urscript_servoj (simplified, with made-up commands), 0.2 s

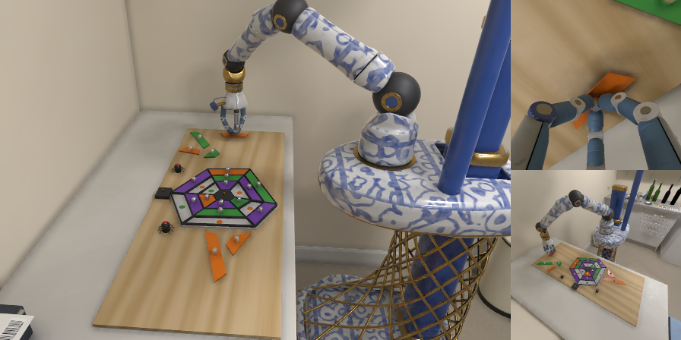R joints 24 56 -23 79 25 50 18, 499 -340 35, 0 1 -100, 30 -95 0, 8, tips 0 -12 146, 11 6 146, -10 6 146. Torso joints 533. Base. Camera 348 993 675, 5 -86 -51, -100 -7 2
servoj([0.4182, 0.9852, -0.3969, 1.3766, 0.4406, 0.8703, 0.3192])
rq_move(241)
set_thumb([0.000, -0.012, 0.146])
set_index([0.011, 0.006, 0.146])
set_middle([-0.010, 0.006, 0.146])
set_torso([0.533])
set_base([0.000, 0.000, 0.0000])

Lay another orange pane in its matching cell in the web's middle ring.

servoj([0.4058, 0.9555, -0.4045, 1.3784, 0.4273, 0.9065, 0.3265])
rq_move(255)
set_thumb([0.000, -0.004, 0.143])
set_index([0.000, 0.001, 0.141])
set_middle([0.000, -0.001, 0.140])
